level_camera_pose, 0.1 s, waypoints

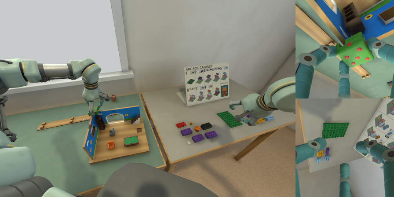R 437 361 356, 22 81 55, -3 -56 83, 49, tips 0 -41 146, 25 15 147, -24 14 147. L -301 422 439, -22 98 3, 16 6 -99, 41, tips 0 47 147, 15 -12 149, -16 -11 150. Base. Camera 590, 0 63 78, 100 0 0
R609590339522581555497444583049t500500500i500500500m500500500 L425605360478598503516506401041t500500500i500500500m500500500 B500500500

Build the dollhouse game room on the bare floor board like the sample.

R609590339523581555497444583048 L425607360478598502516505401026t500491499i499503498m502505499 B500499500
